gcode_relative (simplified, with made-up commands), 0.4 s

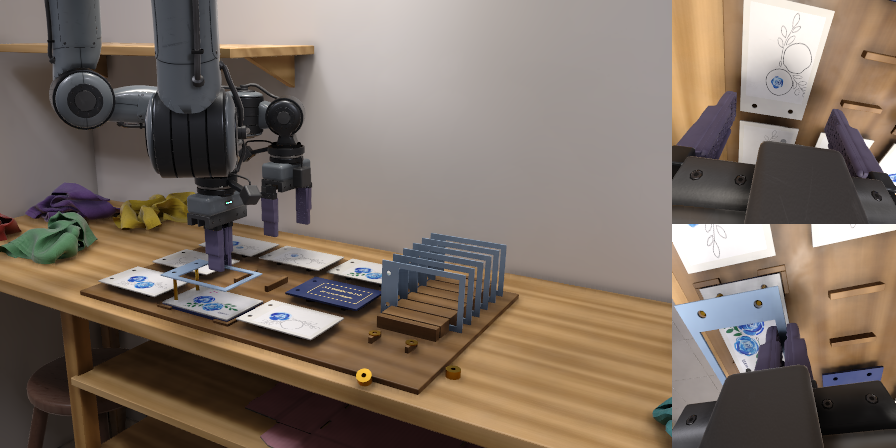R 192 87 71, 0 0 -100, 89 46 0, 8. L 371 186 90, 0 0 -100, -89 -45 0, 94. Base. Camera -214 -990 452, 49 83 -27, 86 -51 0

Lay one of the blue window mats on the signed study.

T1 G91 G1 X0.3 Y-0.1 Z-3.6 A0.0 B0.0 C0.0 S0.5
